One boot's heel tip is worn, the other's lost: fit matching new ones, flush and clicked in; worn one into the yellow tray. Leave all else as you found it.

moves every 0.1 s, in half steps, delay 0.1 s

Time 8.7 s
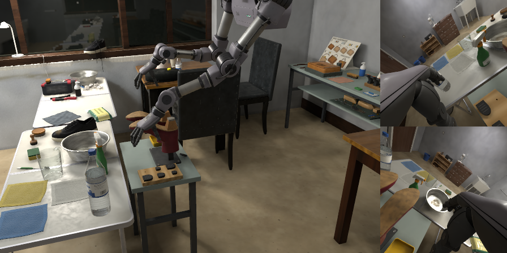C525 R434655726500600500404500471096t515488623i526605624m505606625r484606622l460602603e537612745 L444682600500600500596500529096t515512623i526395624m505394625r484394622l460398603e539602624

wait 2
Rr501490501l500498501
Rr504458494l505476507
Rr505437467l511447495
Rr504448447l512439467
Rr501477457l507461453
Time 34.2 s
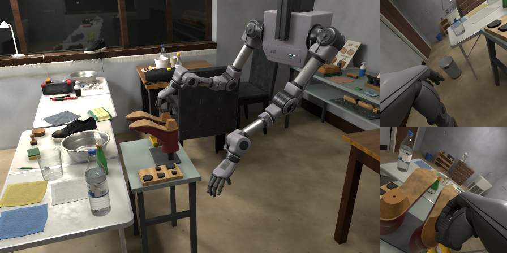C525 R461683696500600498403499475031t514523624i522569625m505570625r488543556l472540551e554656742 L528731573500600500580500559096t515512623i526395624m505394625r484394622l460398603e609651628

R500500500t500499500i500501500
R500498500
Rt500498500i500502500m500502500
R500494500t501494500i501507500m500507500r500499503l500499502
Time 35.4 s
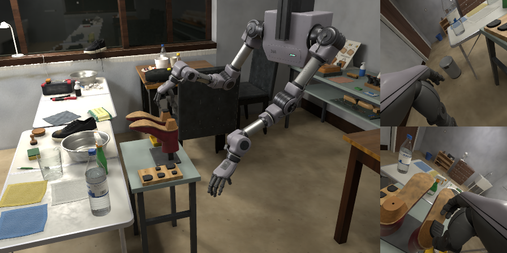C525 R461675696501600499403500475050t515514624i523579625m505579625r489540565l473538559e551655742 L528731573500600500580500559096t515512623i526395624m505394625r484394622l460398603e609651628

Rr500500501
hold
Rt500498501i500504501m500496498
Rt500490502i501512502m500482489
Rt500481500i502520500m500470471
Rt500478498i502520498m500470458
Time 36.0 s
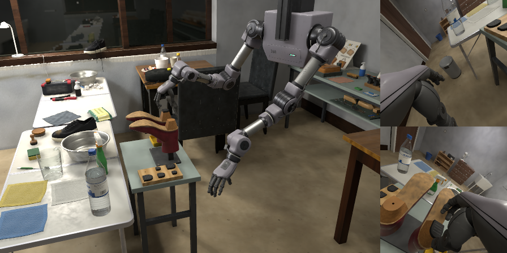C525 R461675696501600499403501475055t515508626i524588627m505567618r489540566l473538559e551655742 L528731573500600500580500559096t515512623i526395624m505394625r484394622l460398603e609651628

Rt500483497m500484464
Rm500494479
Ri500502500m500499492
Rm500499496
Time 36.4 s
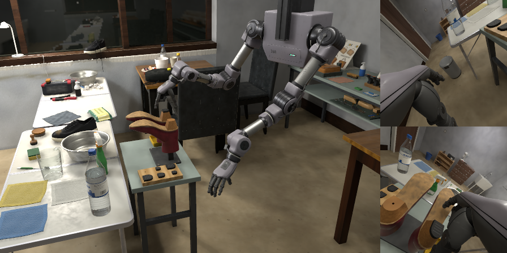C525 R461675696501600499403501475071t515488623i526604625m505544577r489540566l473538559e551655742 L528731573500600500580500559096t515512623i526395624m505394625r484394622l460398603e609651628

Rm500500498
hold
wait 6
L513488480503502507500
L526476459505506513500
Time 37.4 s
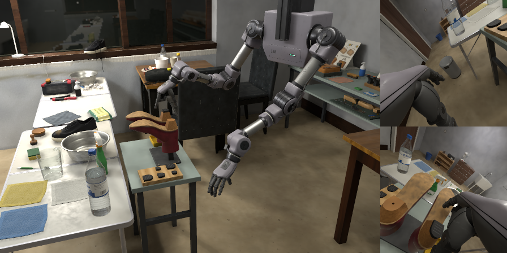C525 R461675696501600499403501475072t515487623i526605625m505543574r489540566l473538559e551655742 L528731573500600500580500559096t515512623i526395624m505394625r484394622l460398603e609651628

L542460442504508519500
L547446439501508523500
L547428445497508524500
L548416453493508523500
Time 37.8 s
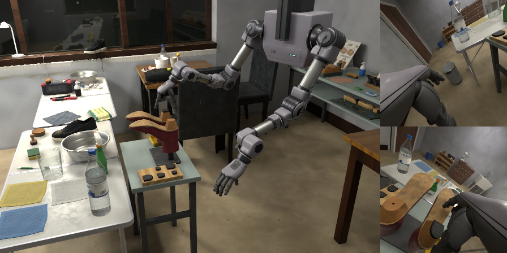C525 R461675696501600499403501475072t515487623i526605625m505543574r489540566l473538559e551655742 L535722562487599503583510555096t515512623i526395624m505394625r484394622l460398603e621657625

L544408469487504522500
L539400480483500521500
L535400490479498520500
L532400493478496517500
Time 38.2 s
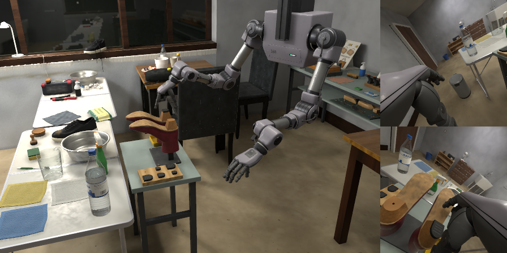C525 R461675696501600499403501475072t515487623i526605625m505543574r489540566l473538559e551655742 L545702554470595494581529550096t515512623i526395624m505394625r484394622l460398603e636662626

L531398497476494517500
L531398501474492517500
L531398501474492517500
L531396499476492517500
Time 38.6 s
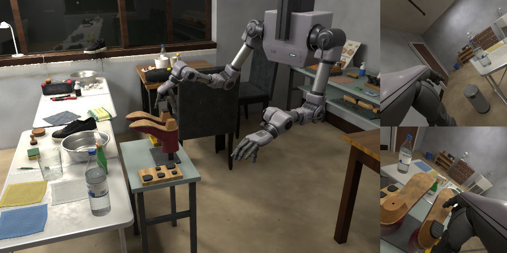C525 R461675696501600499403501475072t515487623i526605625m505543574r489540566l473538559e551655742 L552679553459588475575548546096t515512623i526395624m505394625r484394622l460398603e645665632

L530398494476490515500
L530400493476490515500
L533398489476490515500
R500500500 L534404485476492515500
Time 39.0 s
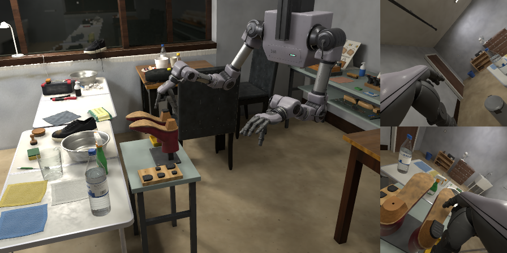C525 R461675696501600499403501475072t515487623i526605625m505543574r489540566l473538559e551655742 L558656551451575456565565540096t515512623i526395624m505394625r484394622l460398603e649665636

L534400485476492515500
L534400485476490515500
L533400483476490515500
L533400483476490515500
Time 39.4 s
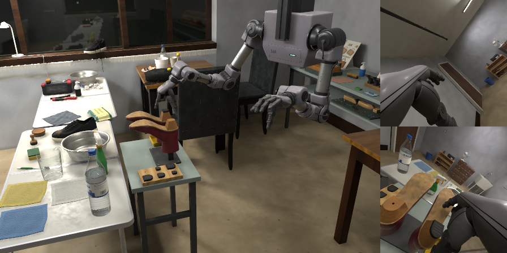C525 R461675696501600499403501475072t515487623i526605625m505543574r489540566l473538559e551655742 L566633548447561441554578531096t515512623i526395624m505394625r484394622l460398603e652666632

L533404483476490515500
L532402485476492515500
L530412486479492512500
L527420488481492510500
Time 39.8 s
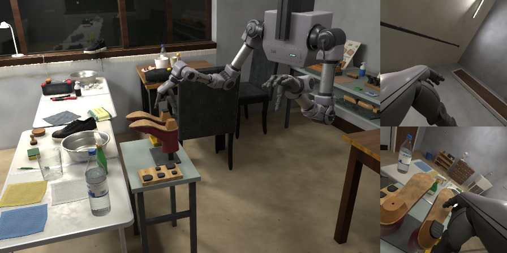C525 R461675696501600499403501475072t515487623i526605625m505543574r489540566l473538559e551655742 L573611543445543428543588520096t515512623i526395624m505394625r484394622l460398603e655665623

L521434490484494509500
L514450493488494508500
L507474495493496505500
L502492498
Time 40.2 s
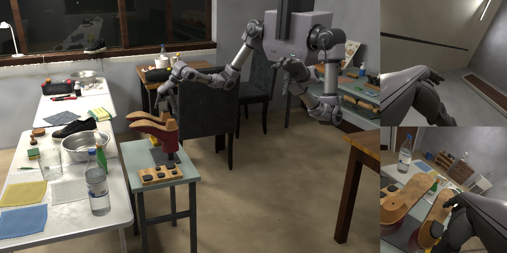C525 R461675696501600499403501475072t515487623i526605625m505543574r489540566l473538559e551655742 L578596541446530421536593511096t515512623i526395624m505394625r484394622l460398603e658662613

hold
hold
hold
hold
L498502500
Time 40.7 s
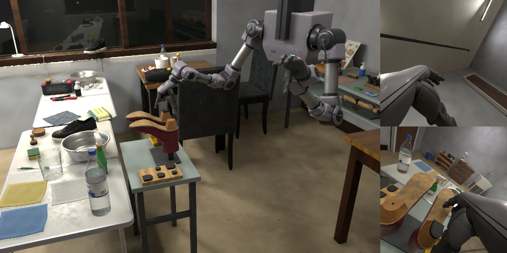C525 R461675696501600499403501475072t515487623i526605625m505543574r489540566l473538559e551655742 L578594541447529420535593510096t515512623i526395624m505394625r484394622l460398603e658662612

hold
hold
hold
B502499503
B505497515
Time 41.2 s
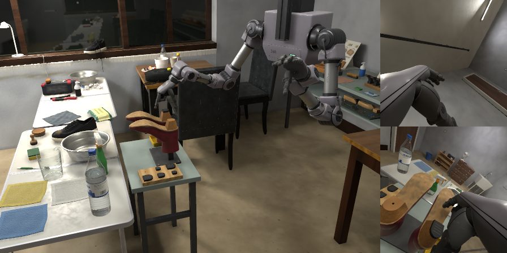C525 R461675696501600499403501475072t515487623i526605625m505543574r489540566l473538559e551655742 L578595541447529420535593510096t515512623i526395624m505394625r484394622l460398603e658662612

B510495532
B515492547
B519490557
B521489564
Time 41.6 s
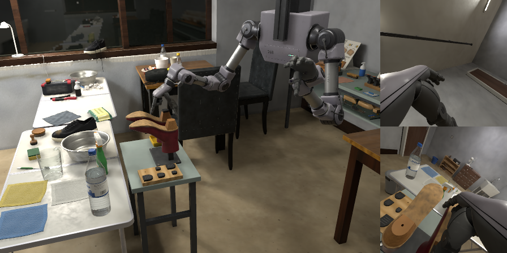C525 R456675677501600499407501464072t515487623i526605625m505543574r489540566l473538559e542655734 L589595535456529415534593514096t515512623i526395624m505394625r484394622l460398603e660662614

B521490565
B519491560
B516492550
B511494536
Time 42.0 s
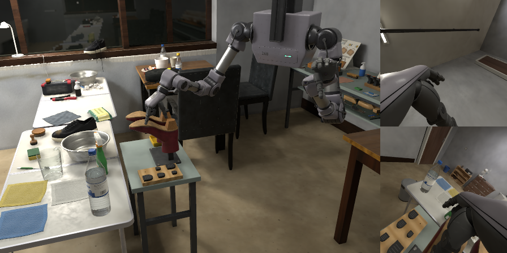C525 R451675641501600499415501447072t515487623i526605625m505543574r489540566l473538559e525655713 L609595527472529408531593520096t515512623i526395624m505394625r484394622l460398603e664662618

B505497518
hold
hold
hold
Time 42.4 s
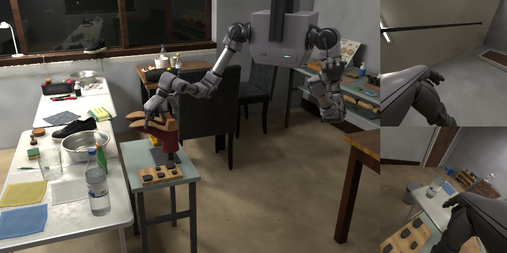C525 R452675632501600499418501443072t515487623i526605625m505543574r489540566l473538559e520655705 L615595526477529407530593521096t515512623i526395624m505394625r484394622l460398603e666662620

hold
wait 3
R500504500t501504501i500498501
R503518495500504500500t500509502i499494501
R505538489500510500500t500511501i499491501
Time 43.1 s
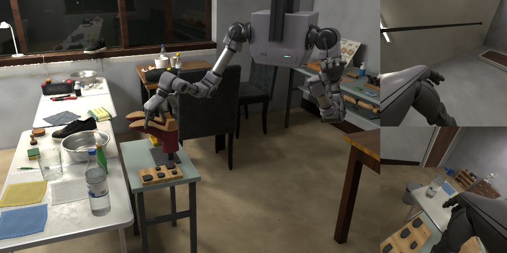C525 R452675633501600499418501443071t515488623i526604625m505543574r489540566l473538559e520655706 L615595526477529407530593521096t515512623i526395624m505394625r484394622l460398603e665662620

R508558483500516502500t500512501i499490500
R510574482500520502500t500511496
R511584478500522502500t500511491i499494497
R512590476500524502500t500511487i499493493
